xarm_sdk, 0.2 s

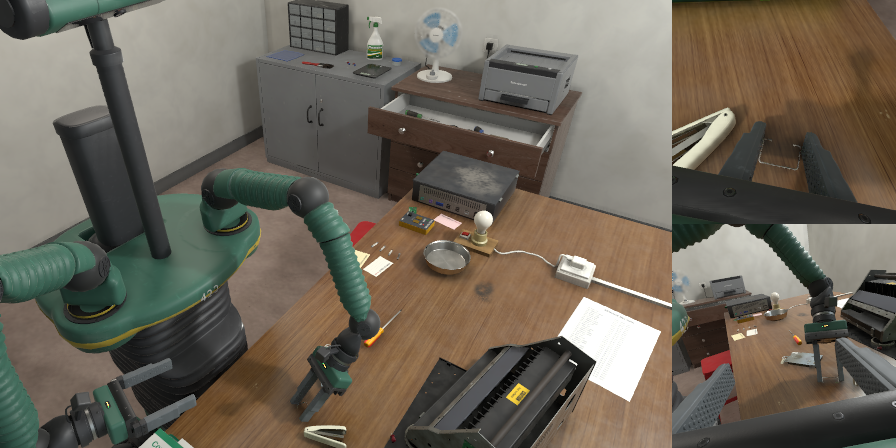R 343 -202 956, 24 96 -12, 97 -24 7, 110. L 489 -1 767, -26 -59 -76, -92 40 0, 41. Base. Camera 975 -482 1785, -50 64 -58, 79 61 -1
right.set_servo_cartesian([342.8, -202.3, 955.5, 151.6, -81.9, 104.4])
right.set_gripper_position(850)
left.set_servo_cartesian([489.4, -1.2, 767.0, 179.9, -40.2, -113.4])
left.set_gripper_position(315)
base.move(0.0, 0.0, 0.0)

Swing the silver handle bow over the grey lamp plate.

right.set_servo_cartesian([342.9, -202.3, 955.4, 151.4, -81.9, 104.7])
left.set_servo_cartesian([487.6, 7.9, 788.4, 179.8, -40.2, -111.9])
left.set_gripper_position(297)
